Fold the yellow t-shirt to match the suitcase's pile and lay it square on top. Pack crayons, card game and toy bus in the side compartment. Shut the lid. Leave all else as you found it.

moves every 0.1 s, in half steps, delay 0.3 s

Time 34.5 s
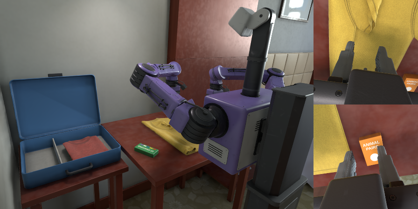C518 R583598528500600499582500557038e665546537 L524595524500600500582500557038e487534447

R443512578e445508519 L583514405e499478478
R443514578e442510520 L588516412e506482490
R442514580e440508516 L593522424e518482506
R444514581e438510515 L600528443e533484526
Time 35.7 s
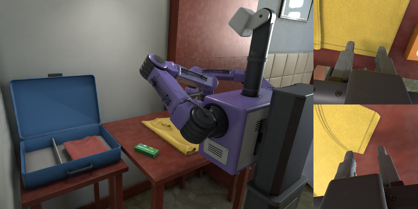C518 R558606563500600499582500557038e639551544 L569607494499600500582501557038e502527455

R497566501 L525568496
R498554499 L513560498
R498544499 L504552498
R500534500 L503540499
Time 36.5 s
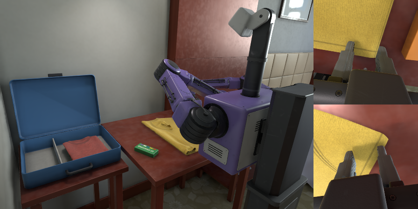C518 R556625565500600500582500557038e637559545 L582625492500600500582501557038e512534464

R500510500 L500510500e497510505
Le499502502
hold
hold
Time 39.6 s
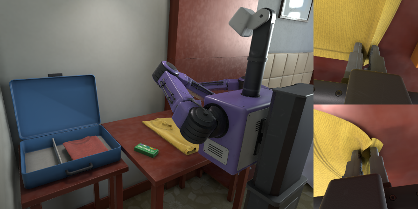C518 R554628564500600500582500557014e635560545 L580628491500600501583500556015e510535464

R491502495 L490502494
L493502496499500502495
hold
L498502499
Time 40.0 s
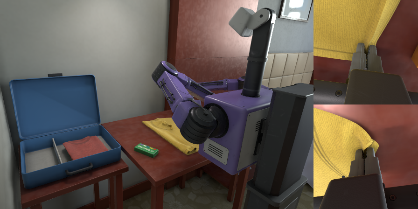C518 R553628563500600500582500557005e634560545 L579628490501600500583499556007e508535464

hold
hold
hold
hold
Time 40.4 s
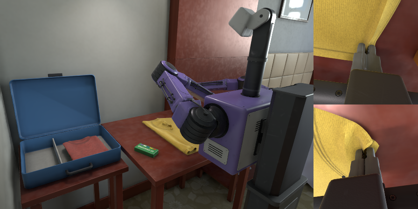C518 R553628563500600500582500557005e634560545 L578628490500600500583500556004e509535464

R499496497 L498500499501500498500
R498488496501500498500 L498496499502500497500
R494476494502500497500 L497492498503500495500
R490468494503500495500 L497490498504500493500
R486460492504500493495 L495486497505500491500
R484456488504500493500e480478495 L495484497506498490500
R479450485505500491500e472476493 L493482496507500488500
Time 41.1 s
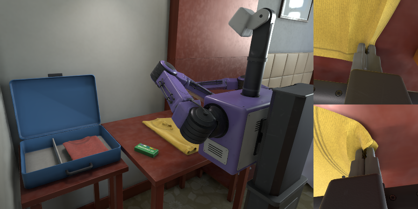C518 R552626562501600501582498557005e633558545 L578628490502600501582498556004e507534463

R473446482507500492500 L494482494506498485500
R466446475506500490500 L492480493506500485500
R460446472506500490500 L489480491507500483500
R455450469506500490500 L487482490507500483500e453508470
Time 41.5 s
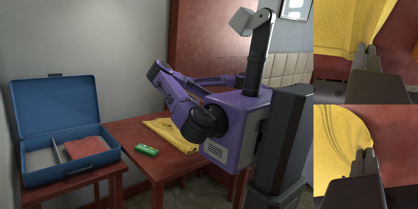C518 R549618560505600504582493557004e628554544 L577625489508600505582491557004e502534460

R452454467508500491500 L485484489507498483500e449512468
R448462465508500491500 L485486489507498483500e450514466
R446468462508500491500 L485488489507498483500e451514465
R444476461508500491500 L483490490509500484500e452516463
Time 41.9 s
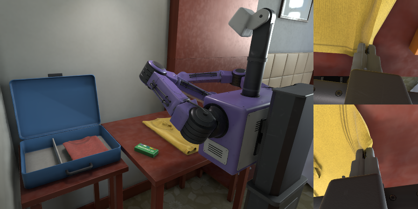C518 R542610556511599507582487556004e619548541 L575622488517598509580481556004e494534455

R442482460508500491500 L483492490509500484500
R441492459508500491500 L484494488509500484500
R442498460508500491500e424504460 L484496488507498483500
R442506460508500491500 L484498488507500483500
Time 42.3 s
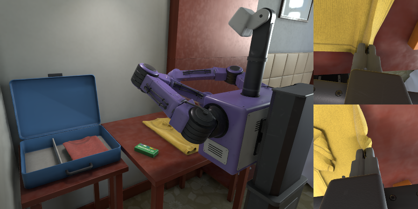C518 R534606550516598511581480555004e608544536 L573620486525596513578472556004e487537449

R444512461506500490500 L484500488507500483500
R446520462506500490500 L485504489507500483500
R447528464508500491500 L485506489509498484500
R450534466508498491500 L486508492509498484500
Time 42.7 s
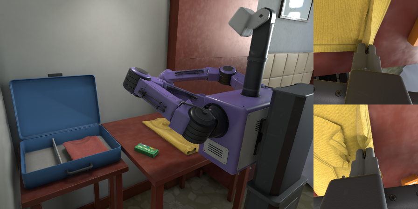C518 R525606543522596515580474554004e596545529 L570620485534592517575462555004e480540442

R455540469508500491500 L487508490509498484500
R460544472508500491500 L489510491506500485500
R466544475508500491500 L491510492506500485500e471540462
R473544479507498492500 L492512493506500485500
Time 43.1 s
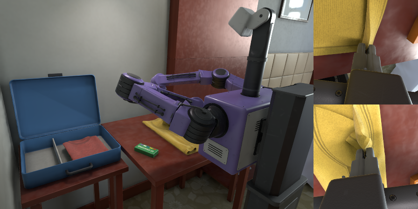C518 R516611538527594518578467554004e585550520 L568621483542588522571454553004e474545436

R477542484506498494500 L493510496507498488500
R484538488506500494500 L495510497506498490500
R486534492505500496500 L497508498505500491500
R492528493505500496500 L499506497504500493500
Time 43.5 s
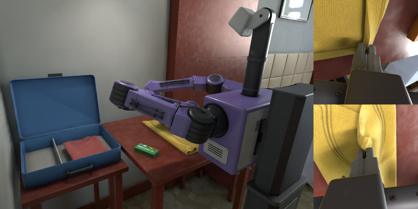C518 R511618534532592522576462552004e577556512 L566623482548584525567446551004e470550430

R493522496e484530479 L498506499503500495500
R498514496502500497500e492526486
hold
L502500501501500498500
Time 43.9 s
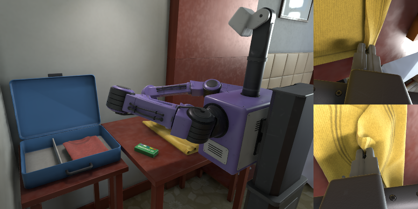C518 R510623533534591524575458551004e573562507 L566624482552581527564442550004e468553427

hold
hold
hold
R498500499498500503522 L498498499499500502522
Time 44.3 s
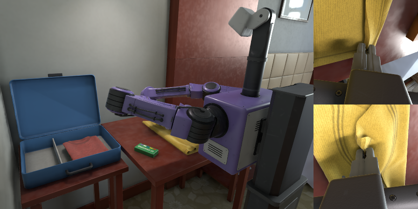C518 R510624533535591524575458551004e573564506 L566624482552581528564441550004e468554427

R497498498497500505500 L496496495497500505500
R495498497495500509500 L492496493495502509500
R491498495491500511500 L489496491491502511500
R488500493490500513500 L484496491489502515500
R483500490488500516500 L481496489487502518500
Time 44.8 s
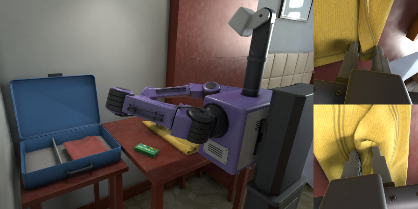C518 R509624533534591523575459552026e573563507 L565624481551581527565443550026e468553427

R481500489488500516500 L478496487486502520500
R479500488487500518500 L477496484486502520500
R479500488487500518500 L477494484486502520500
R479500488486500520500 L475494483486502520500e512472507
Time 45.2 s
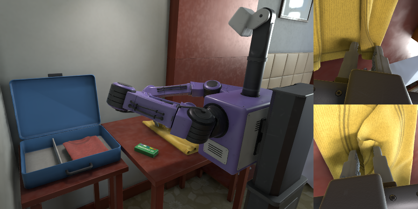C518 R507624532527595519578467554026e575561511 L563623480545587522569451553026e470548428

R479500488486500520500 L474492485486502520500e512474507
R479498488486500520500 L474490485486502520500e513472505
R476498486487500518500 L472488484486502520500e514468504
R474498485489500519500 L471486483486502520500e515468502
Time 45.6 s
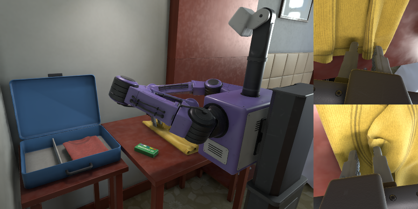C518 R504624530517598512581479555026e578560514 L559622477536592514575463555026e471543429

R471496483489500519500 L472486481485502521500e516468505
R472492484490500517500 L472486481486502520500
R476484486490500513500 L474486485487502518500
R480476486 L478486487488502516500
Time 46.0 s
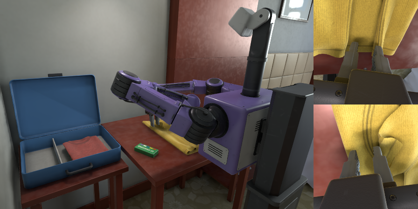C518 R500623527507600505582491557026e579560516 L555620475525596507578475557026e473538430

R485474489 L483490490492502514500
R489476491 L486492492494502510500
hold
R497492498 L495498497498500503500
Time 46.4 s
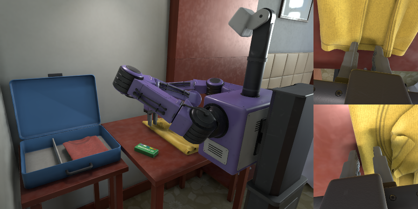C518 R496621525500600500582500557026e579559516 L550618472516599500581487557026e476534430

L498500499
hold
hold
R500496500 L500496500
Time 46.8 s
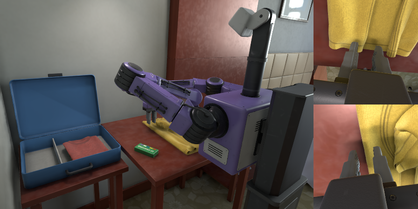C518 R495618524500600500582500557026e578559515 L549617471512599498582491557026e476533430

R500486500e502488504 L500486500e499488502
R500470500e502472504 L500470500e499472502
R500452500e502454504 L500452500e499454502
R503438499e502440501 L503438499e501442498
R500430500e500436500 L501430498e500438496
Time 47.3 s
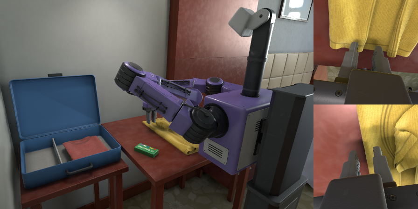C518 R495617524500600500582500557026e578557515 L549616471512599498582491557026e476531430

R500430500e500434500 L500430500e502436497
R500434500e500436500 L500434500e501436498
R500438500e502436501 L500436500e502438501
R500440500e502438501 L502440501e501438503
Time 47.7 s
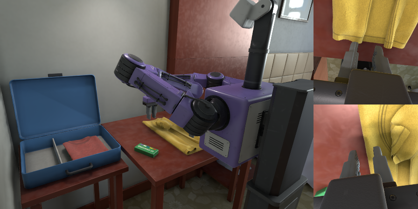C518 R495608524500600500582500557026e578548515 L549607471512599498582491557026e476522429

R500438500e502438501 L500438500e500438500
R500438500e502438501 L500438500e502438501
R500444500e502442501 L500444500e501442503
R500458500e501450503 L500458500e500452507
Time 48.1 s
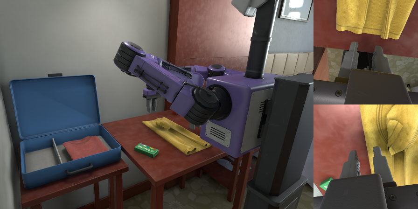C518 R495598524500600500582500557026e578537515 L549597471512599498582491557026e476511430

R500476500
L500490500
hold
hold
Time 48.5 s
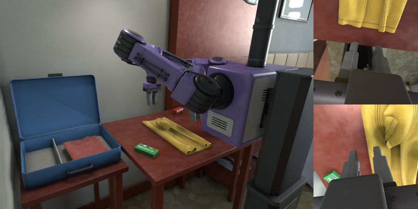C518 R495589524500600500582500557026e578529515 L549588471512599498582491557026e476503430

hold
hold
hold
R504500505500496500508 L491500504500506500508
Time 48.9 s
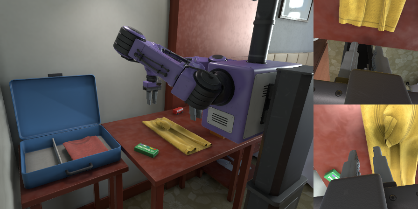C518 R495589524500600500582500557026e578529515 L549588471512599498582491557026e476503430

R511500509500490500500 L479502509499510502500
R516500516500484500500 L464502514501516503500
R518502520500478500500 L455504518502520504500
R523502525500474500500 L448504523504524505500
R526504527500470500500 L439506525503528506500e479526476
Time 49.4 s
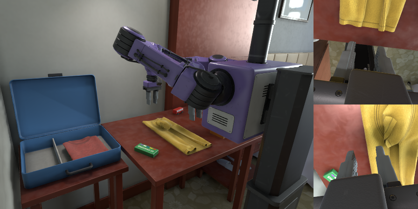C518 R496589525500600500581500559034e579529516 L547588472512599498583491554034e475504429

R530504531500468500500 L430506529503534506500
R534504536500464500500 L422508531502538508500
R537504540500460500500 L413508535504540509500
R540504542500456500500 L407510536504542509500
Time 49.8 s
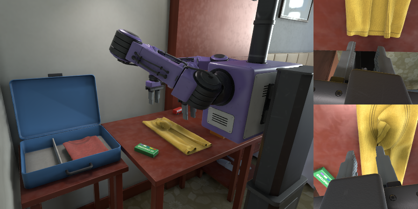C518 R499589529500600500571500570034e583528521 L539589475509600498590493543034e472508425

R542504543500454500500e541512537 L405510540504544509500e480534475
R542504543500452500500 L406510543504546509500
R544506544500452500500 L414512549505546507500
R543506546500454500500 L425514558503546506500
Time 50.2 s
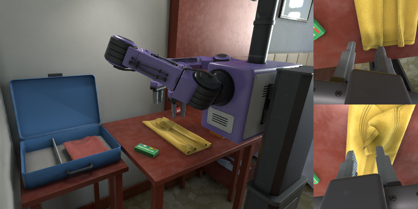C518 R505590535500600500554500584034e590529527 L525590481505600498598496521034e469512421

R541506545498454499500 L439518569502546504500e498528527
R539506544498454499500 L450518578501548503500e504530544
R533510542501454498500 L456520583502548501500e508532551
R525516540501454498500 L460522585502548501500e511530553
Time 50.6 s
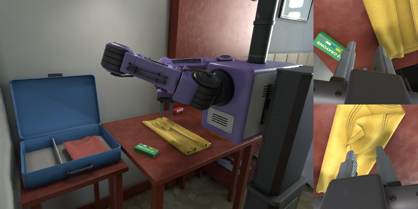C518 R512591542499600500531500595034e596530533 L511592489501600500600499496034e468517421

R513522538501454498500 L461522586502546501500e515532557
R505526535500454500500 L461522586502546501500e519532559
R502528533500454500500 L461520586502546501500e519534555
R499530534500454500500 L461522586502548501500e522538557
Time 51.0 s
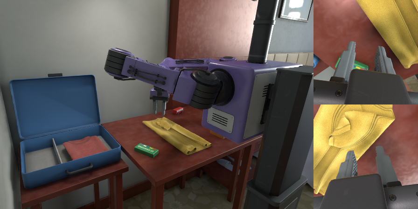C518 R517592549500600500505500600034e600533535 L504595502500600499595499470034e469522429

R499528534500454500500 L463522587502548501500
R499528534500454500500 L464522586502548501500
R499528534502454501500 L463522587503546499500
R498530531502454501500 L464524586503544499500
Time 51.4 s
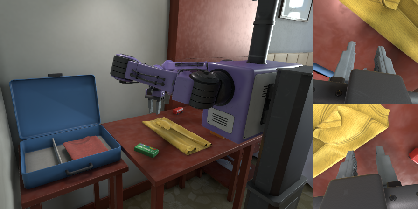C518 R517597554500600500480500598034e598537534 L498599515500600499584499447034e472528439

R496536530500458500500 L467534580503538499500
R495544525500466500500 L471544573500532500500
R494558518498476499500 L477558563500522500500e555554557
R495566513498486499500 L484564555500514500500
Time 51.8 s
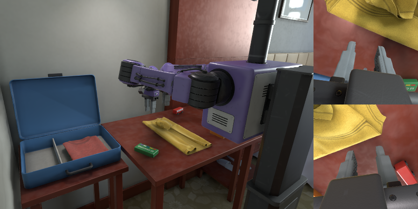C518 R517601560500600500456500590034e595540532 L491603529501600499568499427034e479533449

R496570507 L489566547500508500500
R494566503 L492560542500506500500
R495558501500498500500 L494552534
R495546501 L497540526
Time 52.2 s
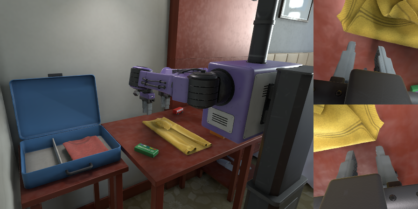C518 R516611563501600499444502583034e590545527 L487612539501600498558498419034e488541458

R497530501498500499500 L498526515
hold
hold
L501500503500500500500
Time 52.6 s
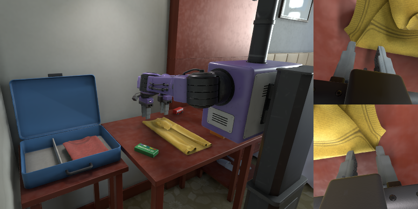C518 R515620563501600498443502582034e584549521 L486620544501600497557497418034e497547464

L502500501
hold
hold
R500504500e510508510 L500504500e498508499
